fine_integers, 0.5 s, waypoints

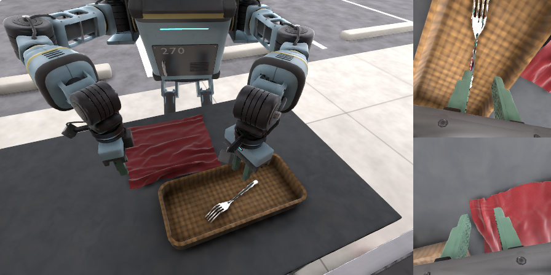R 608 -187 86, 0 -1 -100, -98 -20 0, 35. L 663 128 100, 0 0 -100, -87 -50 0, 29. Base. Camera 968 -2 552, -69 8 -72, 9 100 2
60799,-18733,8608,24250,-19861,61,3454,66266,12765,9990,27188,-15738,47,2900,0,0,0

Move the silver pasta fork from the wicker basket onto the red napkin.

60844,-18926,8208,24194,-19902,53,3454,67662,13457,9856,27435,-15373,125,2900,-7,3,0
